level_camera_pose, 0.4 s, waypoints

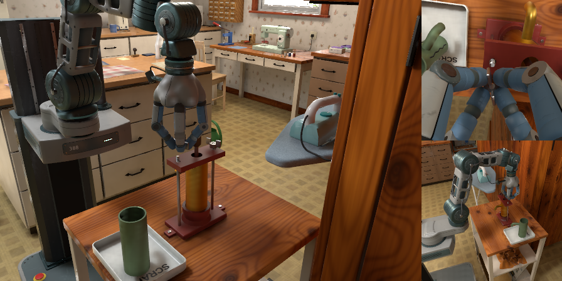R -63 312 708, 0 100 0, 100 0 5, 13, tips 0 -17 157, 16 0 157, 0 16 157, -16 0 157. Camera 564, 1 40 92, 100 -2 0
R484578427500600500600500505013t500500500i500500500m500500500r500500500

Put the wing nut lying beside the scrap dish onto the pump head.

R484579428500600500600500505000t500511495i481500489m501482490r516500491
